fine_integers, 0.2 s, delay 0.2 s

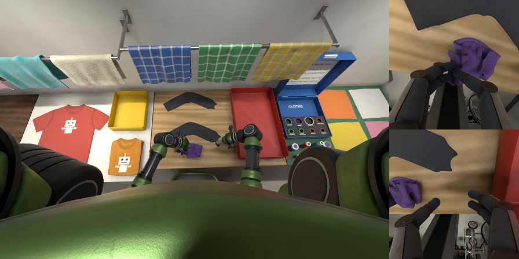R 339 -180 102, 0 14 -99, 0 -99 -14, 52, tips 0 -35 145, 12 34 146, -12 34 146. L 316 74 99, 0 0 -100, 17 -99 0, 0, tips 0 6 142, 12 -8 144, -12 -8 144. Base. Head 0 69. Camera 87 0 1016, 36 0 -93, 0 -100 0
33940,-17994,10200,-30024,40,-13,5219,0,-3537,14547,1152,3396,14638,-1152,3389,14632,31576,7352,9901,31266,2701,-52,0,0,595,14169,1151,-812,14414,-1152,-810,14405,0,0,0,5,11990

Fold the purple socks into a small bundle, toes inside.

33917,-17991,10201,-30024,39,-20,5271,0,-3508,14543,1152,3396,14642,-1151,3391,14637,32372,4661,9677,31379,1247,-58,0,0,-379,13692,1152,37,14054,-1152,97,14011,-25,-1,0,25,11971
